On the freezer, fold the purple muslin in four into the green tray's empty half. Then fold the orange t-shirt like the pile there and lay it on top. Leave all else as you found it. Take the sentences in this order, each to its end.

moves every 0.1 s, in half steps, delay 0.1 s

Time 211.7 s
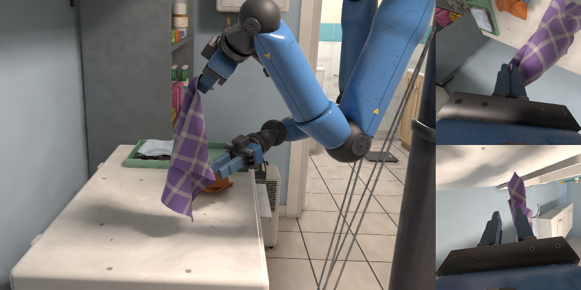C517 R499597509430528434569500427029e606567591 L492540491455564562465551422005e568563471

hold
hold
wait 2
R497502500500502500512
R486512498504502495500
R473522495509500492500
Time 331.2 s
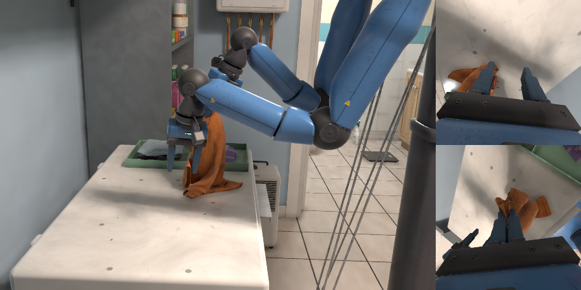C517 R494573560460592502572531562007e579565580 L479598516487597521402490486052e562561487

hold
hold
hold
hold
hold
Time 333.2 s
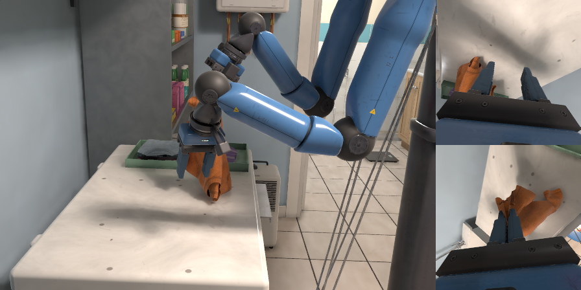C517 R490557552444583494571552547007e576564577 L488593494481592533408495461052e575565478

R493458481488508514500 L524488444511482499500
R490458481488508514500 L523488446511482499500
R489458480490508512500 L522488447511482502500
R487468463488504508500 L521488457512480505500
R483476446485502505500 L520490467509480508500
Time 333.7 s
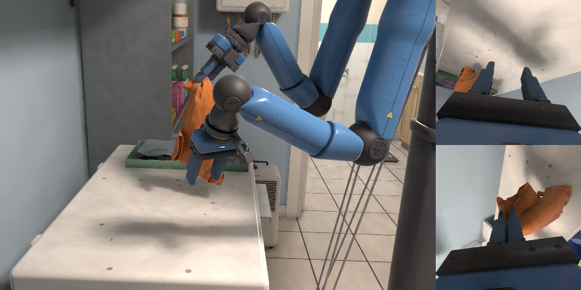C517 R487545546434575490568565535007e572562574 L494590479473588539416499445052e583567476

R482480439483502504500 L519490472508480509500
R483480437486500504500 L519488472508478509500
R484480436486500504500 L519488472508478509500
R483480437483500504500 L519488472508480509500
R483480437483500504500 L521490470508480509500
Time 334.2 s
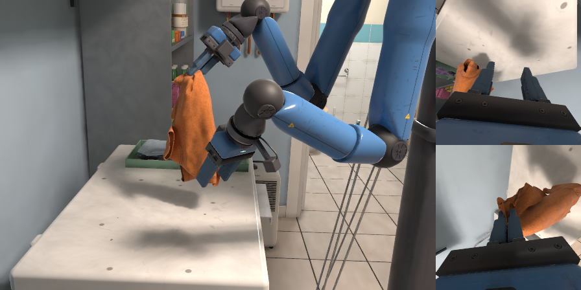C517 R482540529431570481566571525007e567559567 L499587471458582539429498429052e593568479

R483480437485500502500 L521490470509478511500
R483480437485500502500 L521488470509478511500
R483480437483500504500 L521488470508478509500
R482478439485500505500 L521488470508480509500
R483478440486500504500 L521488470508480509500
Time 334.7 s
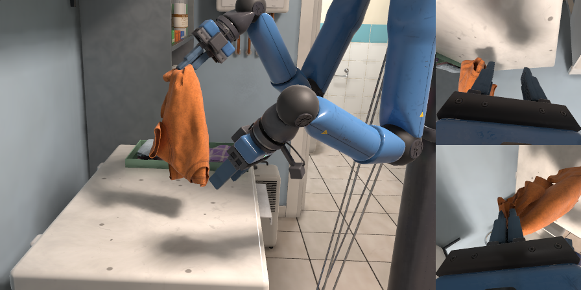C517 R478535514429565472564576515007e563556562 L504584464444575536444498417052e600568483

R484478439485500502500 L518488470506478511500
R485482442485500502500 L518490473508480509500
R490488465490500502500 L512494484
L504498495502496501500
hold
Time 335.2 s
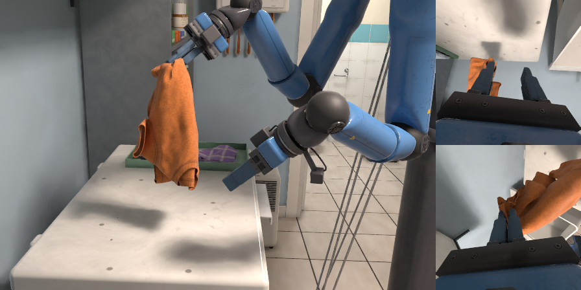C517 R473530499428559464562579505007e560552555 L509581456433567531458500409052e606567488

hold
hold
R500500500 L500500500
hold
hold
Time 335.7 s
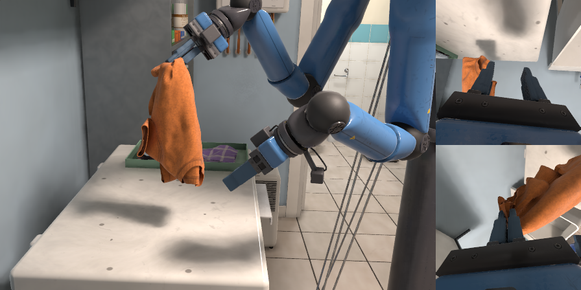C517 R473531499428559464562579505007e560552556 L509582457433567530459500409052e606567488

hold
hold
hold
hold
hold
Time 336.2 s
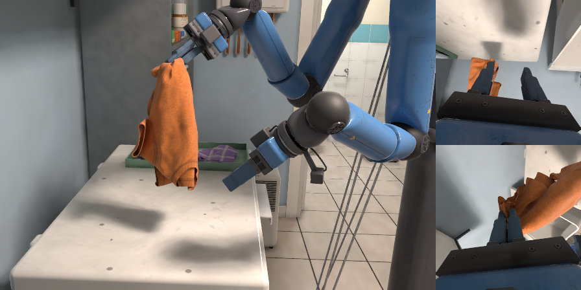C517 R473531499428559464562579505007e560552556 L509582457433567530459500409052e606567488

hold
hold
hold
hold
hold
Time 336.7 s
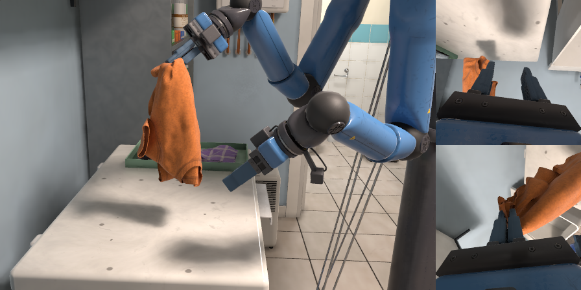C517 R473531499428559464562579505007e560552556 L509582457433567530459500409052e606567488

hold
hold
hold
hold
hold
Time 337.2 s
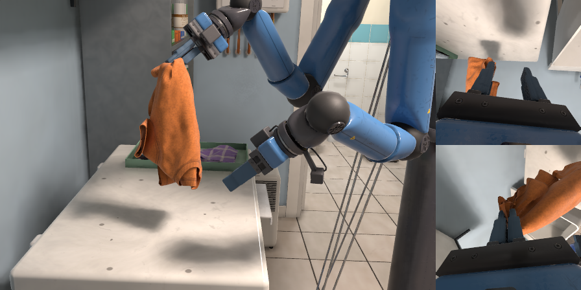C517 R473531499428559464562579505007e560552556 L509582457433567530459500409052e606567488

hold
hold
hold
hold
hold
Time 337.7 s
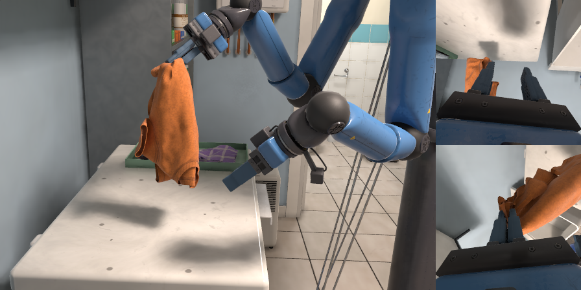C517 R473531499428559464562579505007e560552556 L509582457433567530459500409052e606567488

hold
hold
hold
hold
hold
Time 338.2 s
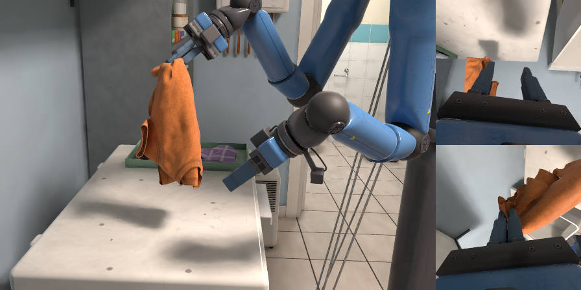C517 R473531499428559464562579505007e560552556 L509582457433567530459500409052e606567488

hold
hold
hold
hold
hold
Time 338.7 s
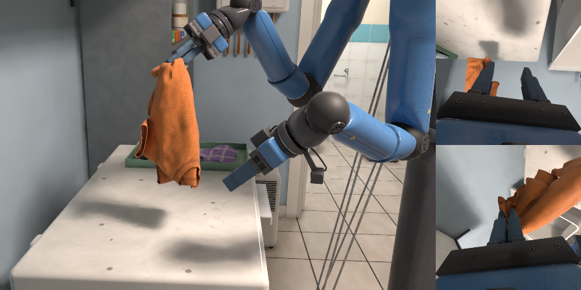C517 R473531499428559464562579505007e560552556 L509582457433567530459500409052e606567488

hold
hold
hold
hold
hold
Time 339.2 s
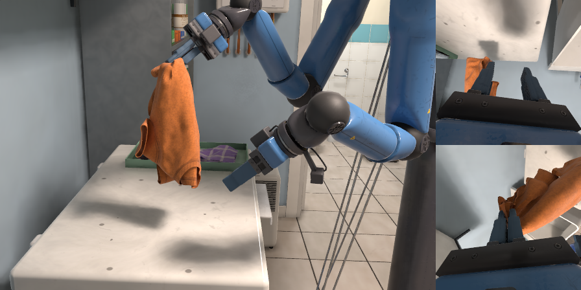C517 R473531499428559464562579505007e560552556 L509582457433567530459500409052e606567488

hold
hold
hold
hold
hold
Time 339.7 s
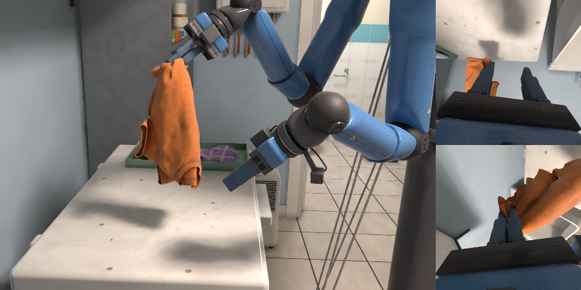C517 R473531499428559464562579505007e560552556 L509582457433567530459500409052e606567488

R510502528495510496500
R520504557491520492500
R522506567489524491500
R522508567488524490500
R522508567488524490500
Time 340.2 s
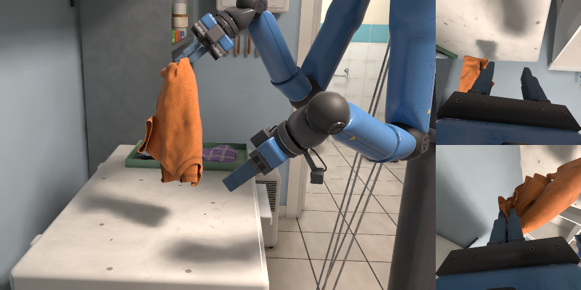C517 R478532512426561471566574488007e564556561 L509582457433567530459500409052e606567488

R523506565489524491500
R523508565489524491500
R523508565489524491500
R523508565488524490500
R523508562488524490500
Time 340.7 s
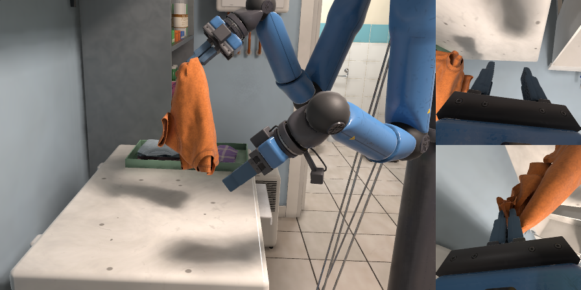C517 R484534530427565481567565465007e568559567 L509582457433567530459500409052e606567488

R521508558488522490500
R522512551487520491500
R523514547484520491500
R522514545484520491500
R522512545484520491500
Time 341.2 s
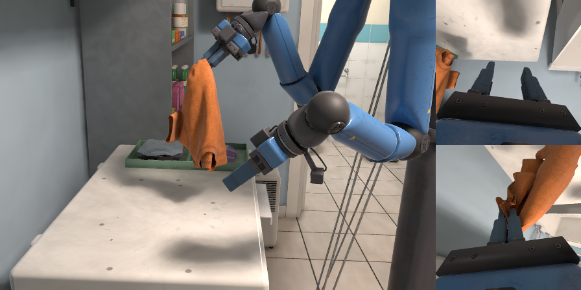C517 R490538544429569486563553444007e573562574 L509582457433567530459500409052e606567488

R523512547485520490500
R523512547485520490500
R522514545484520491500
R522514545484520491500
R520514541485520493500
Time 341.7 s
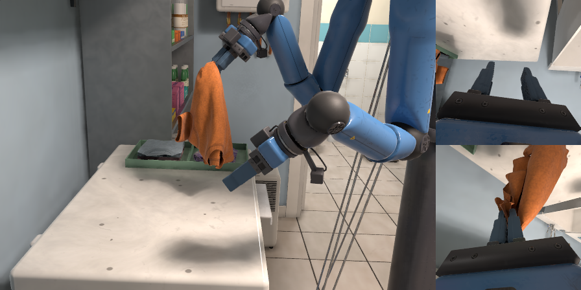C517 R496541557433573488555538425007e578565579 L509582457433567530459500409052e606567488

R506520508488512495500
R490526475493502496500
R483530459493496496500
R481530455491496498500
R481530457491496498500
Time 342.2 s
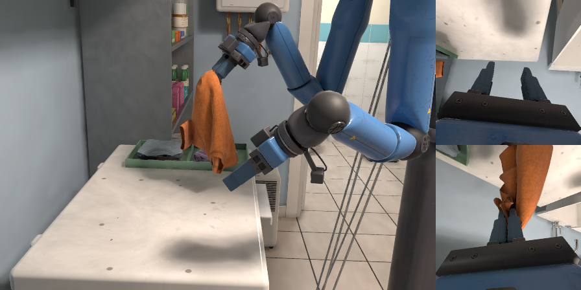C517 R495548553435575484553529421007e580565580 L509582457433567530459500409052e606567488

R483530459493496499500
R481532455494496498500
R478536449494494495500
R475538444494492495500
R475538444494492495500
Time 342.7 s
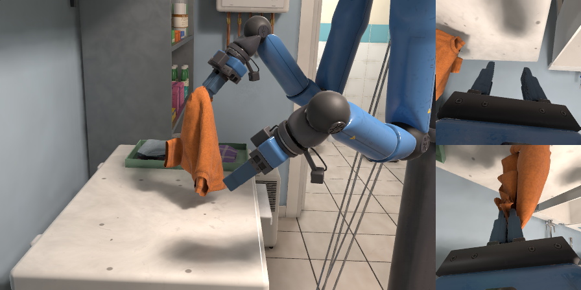C517 R488558539439576476558522422007e580565578 L509582457433567530459500409052e606567488

R476536445494492495500
R476538445494494495500
R476546442495494496500
R476554439497492495500
R474558438497492495500
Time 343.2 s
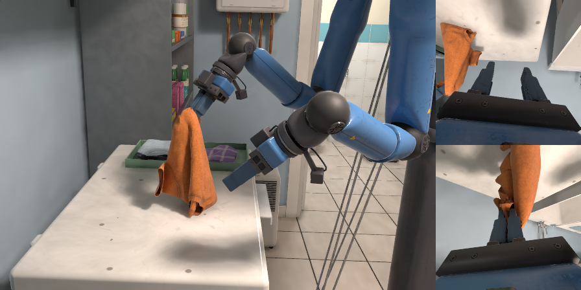C517 R481571523445578469564515425007e575563574 L509582457433567530459500409052e606567488

R473556437495494496500
R473558440497494495500
R475556441498494496500
R476550445497494497500
R478546452
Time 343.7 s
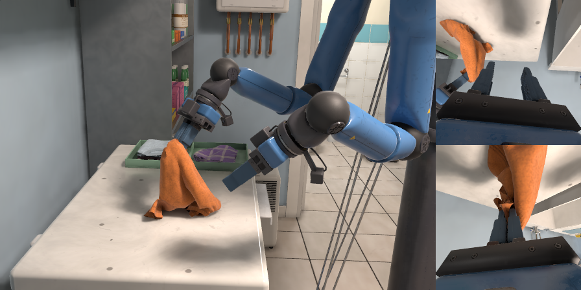C517 R474587506451579464569510428007e569560568 L509582457433568530459500409052e606567488

R481544455498496499500
R483544456498496499500
R480544456497496500500
R480544456497496500500
R483554461496496502500
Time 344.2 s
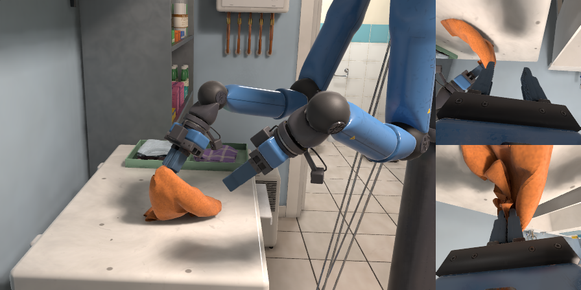C517 R468599494453579461572509431007e562555562 L509582457433567530459500409052e606567488

R485564466495498503500
R486570467495500503500
R487564470495500503500
R493540483
R498512496
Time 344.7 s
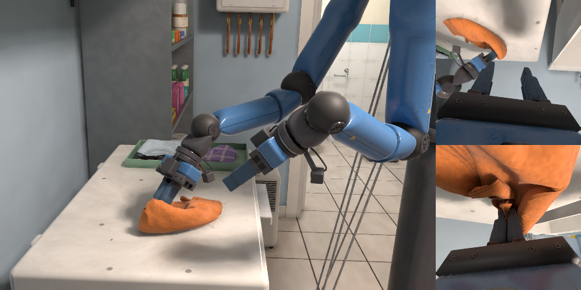C517 R465616486451576457572507431007e556550556 L509582457433567530459500409052e606567488

R500500500499500502500
hold
hold
R500500500500500500535
R498502496
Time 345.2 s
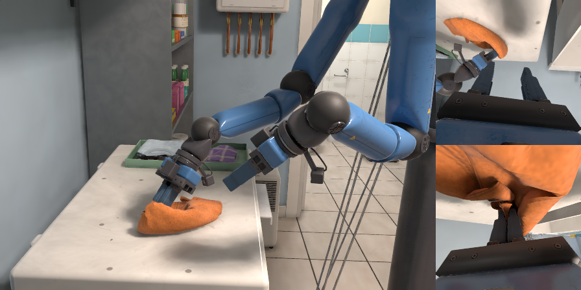C517 R465616486451576457572507431007e556550556 L509582457433567530459500409052e606567488

R497502495
R498502496
R497502497
R497496497500498500521
R502472501505494497500
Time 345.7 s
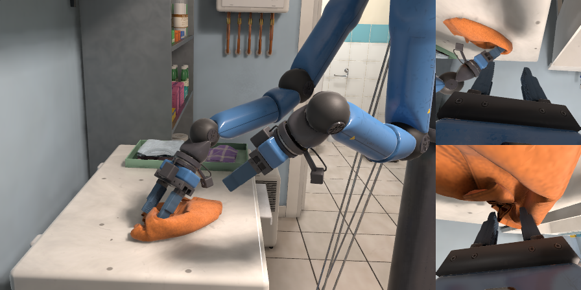C517 R464616484451576457572507431052e555548555 L509582457433567530459500409052e606567488

R503446505511490496500
R503434505513490498500
R505436510514488496500
R512454532515480495500
R517474557518474492500
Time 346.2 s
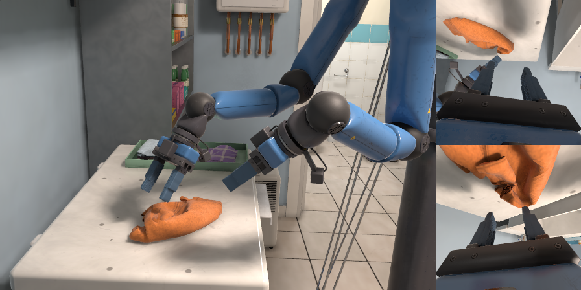C517 R465602487458581460579512440052e555549556 L509582457433567530459500409052e606567488

R520486568518472489500
R521486571516472490500
R522486572518472492500
R522486572519472490500
R521484571518472489500
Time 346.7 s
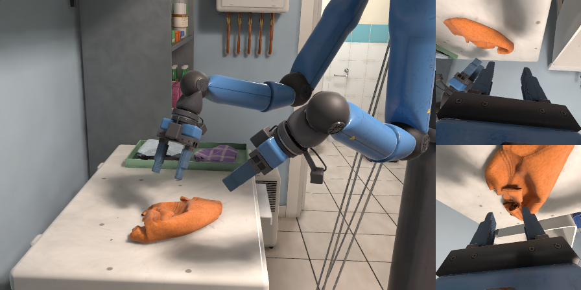C517 R472597507476591467594512468052e556553564 L509582457433567530459500409052e606567488

R521484571518472489500
R519486572519472490500
R521486574519472490500
R521484574519472490500
R521484574519472490500
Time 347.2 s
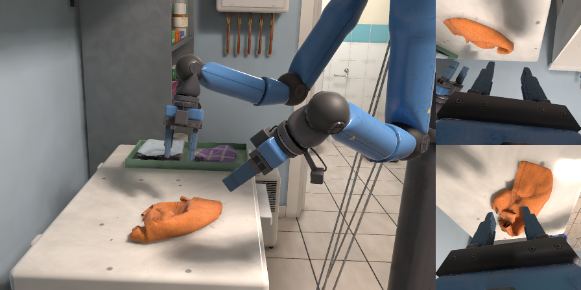C517 R477592527493597479600507495052e554553569 L509582457433567530459500409052e606567488

R519484572519472490500
R518484568516474490500
R510490543511484494500
R504498514505494497500
hold
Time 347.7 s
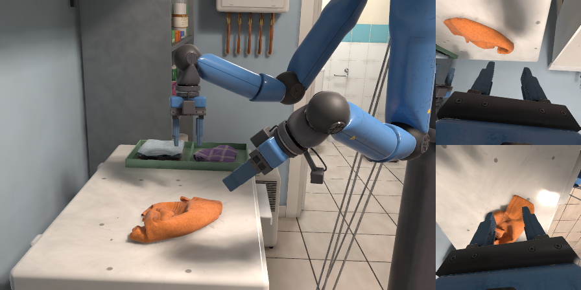C517 R481589540502599490599499514052e553553571 L509582457433567530459500409052e606567488

hold
hold
hold
hold
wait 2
R494498516496500505491 L481510518495496490500
